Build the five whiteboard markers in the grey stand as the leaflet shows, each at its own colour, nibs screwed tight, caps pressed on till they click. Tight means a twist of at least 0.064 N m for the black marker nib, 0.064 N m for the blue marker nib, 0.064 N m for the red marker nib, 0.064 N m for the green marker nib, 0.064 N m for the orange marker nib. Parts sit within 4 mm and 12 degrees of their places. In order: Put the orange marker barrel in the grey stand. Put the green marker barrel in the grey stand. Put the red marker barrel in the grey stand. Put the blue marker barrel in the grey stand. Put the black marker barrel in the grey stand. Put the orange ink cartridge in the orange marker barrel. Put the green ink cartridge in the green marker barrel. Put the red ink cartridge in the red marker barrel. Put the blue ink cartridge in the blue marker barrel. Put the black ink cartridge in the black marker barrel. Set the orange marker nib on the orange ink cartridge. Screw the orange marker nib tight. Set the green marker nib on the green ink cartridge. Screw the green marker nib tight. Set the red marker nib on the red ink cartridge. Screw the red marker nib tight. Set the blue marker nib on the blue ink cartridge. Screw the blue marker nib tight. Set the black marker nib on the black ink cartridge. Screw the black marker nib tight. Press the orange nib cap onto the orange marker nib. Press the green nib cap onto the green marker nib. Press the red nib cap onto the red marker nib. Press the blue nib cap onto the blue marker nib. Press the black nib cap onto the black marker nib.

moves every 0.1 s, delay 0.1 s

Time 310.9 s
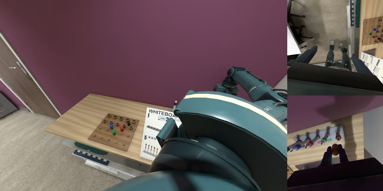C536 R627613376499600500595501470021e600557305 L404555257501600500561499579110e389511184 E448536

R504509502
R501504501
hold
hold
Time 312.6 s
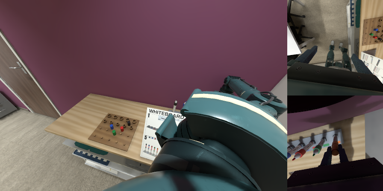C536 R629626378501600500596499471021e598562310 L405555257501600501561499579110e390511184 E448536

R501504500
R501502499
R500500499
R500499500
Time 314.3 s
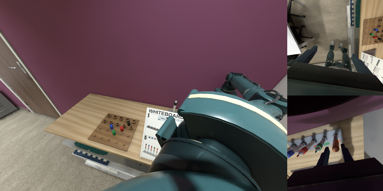C536 R629619377500600500595500470037e599560308 L404555257501600500561499579110e390511184 E448536

R477450499500500501500
R460458498
R447475496e505502486
R439492495e503508490
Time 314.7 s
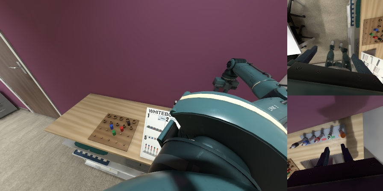C536 R616600376500600500596500470037e601553303 L404555257501600500561499579110e390511184 E448536

R436502496
R435506495
R434508495
R434508496
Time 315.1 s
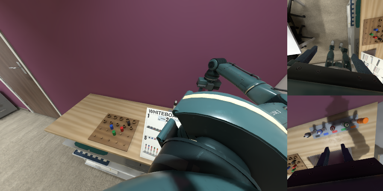C536 R589601374501600501595500470037e602556300 L404556257501600500561499579110e389511184 E448536

R434508496499500501500e494503516
R434508495e492502520
R434507495e489500525
R434507495e486497529
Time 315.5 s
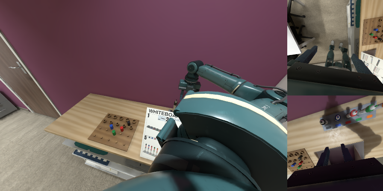C536 R561604372501600500595499470037e600557306 L404555257501600500561499579110e390511184 E448536

R435507495e483494532
R436507494e480491534
R436508493e475492536
R436507491
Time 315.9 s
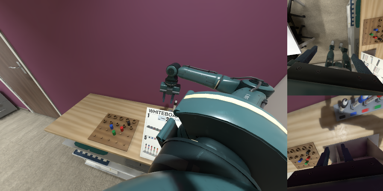C536 R536606370500600500595500470037e593554320 L404555257501600500561499579110e390511184 E448536

R436506490500500500500
R437507488
R437507486
R437507485
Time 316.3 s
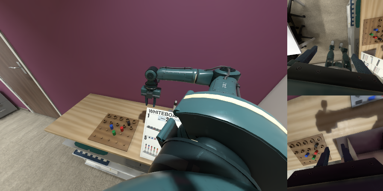C536 R505610364501600500595499470037e578549337 L404555257501600500561499579110e390511184 E448536

R438507483
R438507482
R439507481e443490519
R439508480
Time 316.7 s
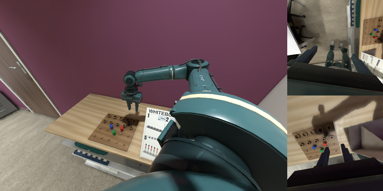C536 R478614357501600500595499470037e555545349 L404555257501600500561499579110e390511184 E448536

R441513480
R445522480
R455536485
R466548490
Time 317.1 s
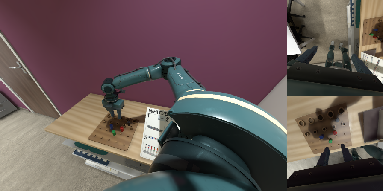C536 R454621348501600500595499470037e529544354 L404555257501600500561499579110e390511184 E448536

R481555494e470523496
R492555498e479524495
R499543501501500501500e488520496
R501527502
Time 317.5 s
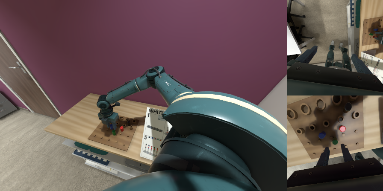C536 R446644345501600499595499470037e514554352 L405555257501600500561499579110e390512184 E448536

R501513501
R500504501
hold
hold
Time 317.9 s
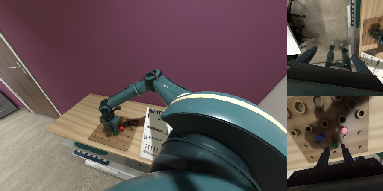C536 R446649345500600500595500470037e512558351 L405555257501600500561499579110e390511184 E448536

hold
R501505501
R501510501
R501516500
R500520500
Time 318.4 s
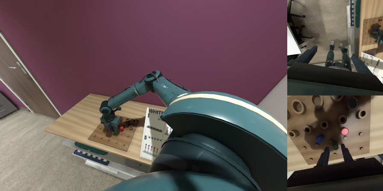C536 R447652346500600500595500470037e512559351 L404555257501600500561499579110e390511184 E448536

R500517500
R500512500
R500506501
hold
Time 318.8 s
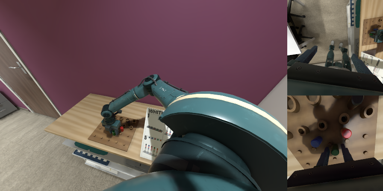C536 R447659346500600500595500470037e510563350 L404555257501600500561499579110e390511184 E448536

hold
R500499500500500500478
hold
hold
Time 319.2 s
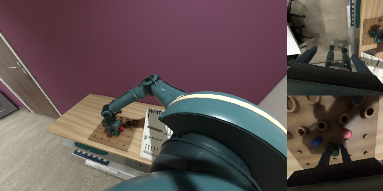C536 R447659346500600500595500470031e510563350 L404555257501600500561499579110e390511184 E448536

hold
hold
R500500500500500500493
R500500500500500500504
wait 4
R500491500500500500490
R500480499
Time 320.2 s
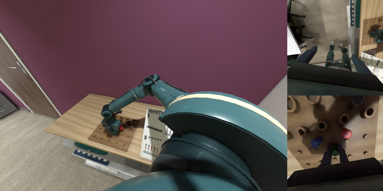C536 R447658346500600500595500470022e510563350 L404555257501600500561499579110e390511184 E448536

R500463500e509477506
R502449500
R508441503
R516441508
